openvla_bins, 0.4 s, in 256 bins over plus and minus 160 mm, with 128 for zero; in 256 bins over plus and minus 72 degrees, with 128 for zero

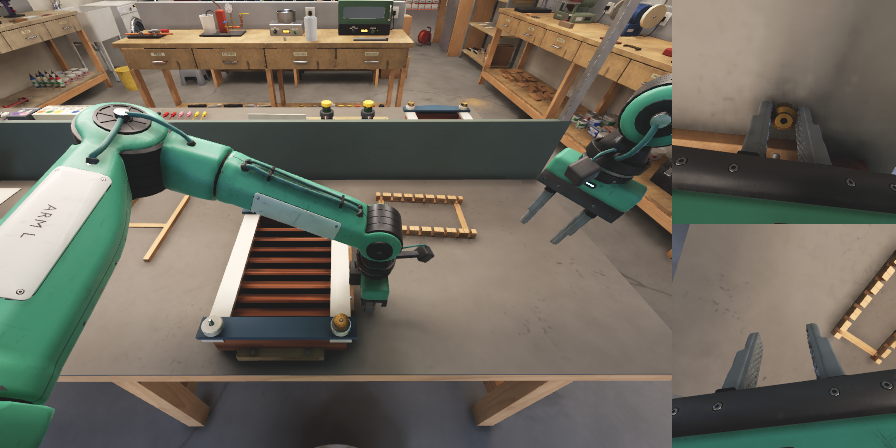R 358 4 480, -13 66 74, -63 -63 45, 44. L 70 163 594, 0 72 70, -5 69 -72, 24. Base. Head 0 44. Camera 542, 0 -72 -70

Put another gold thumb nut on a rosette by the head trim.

74 100 138 147 89 141 102 128 105 108 128 129 127 0 128 128 128 128 128
